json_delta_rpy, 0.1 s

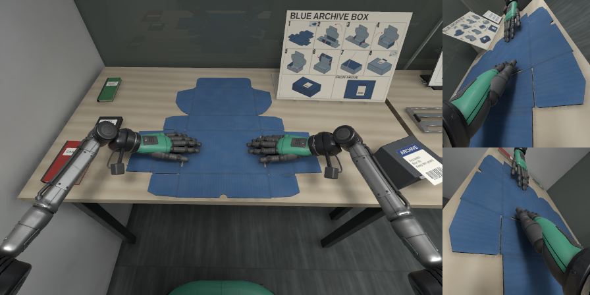R 504 -180 729, 8 17 -98, 36 91 19, 31, tips 55 104 74, 27 144 96, 2 155 99, -19 145 97, -40 121 88. L 509 166 730, 6 -15 -99, -33 93 -16, 32, tips 56 -104 74, 27 -145 95, 3 -156 98, -18 -146 96, -40 -123 85. Base. Head 0 45. Camera 131 0 1292, 62 0 -79, 0 -100 0

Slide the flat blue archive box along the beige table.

{"right": {"position": {"x": -14.5, "y": 0.2, "z": 0.0}, "rotation": {"roll": 0.1, "pitch": -0.2, "yaw": -0.1}, "grip": 0.16, "index": {"index_x": -0.1, "index_y": 0.8, "index_z": -1.7}, "middle": {"middle_x": 1.0, "middle_y": 0.0, "middle_z": 1.0}}, "left": {"position": {"x": -15.1, "y": -0.5, "z": -0.8}, "grip": 0.32, "index": {"index_x": 0.7, "index_y": -1.0, "index_z": -2.1}, "middle": {"middle_x": 0.9, "middle_y": -0.4, "middle_z": 0.2}}}
